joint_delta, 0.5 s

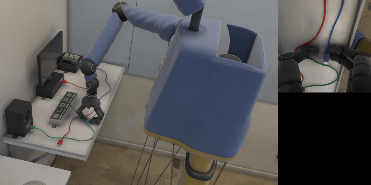R joints 82 41 -122 118 -57 -22 -22, 536 -193 2, -1 4 -100, -100 -8 0, 30, tips 0 -27 158, 15 25 159, -15 26 160. Torso joints 901. Base. Camera 25 1228 1289, 14 -81 -57, -96 -25 13

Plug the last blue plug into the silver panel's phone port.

R496499502503499496519485t500507500i500492501m500490500 B500500500
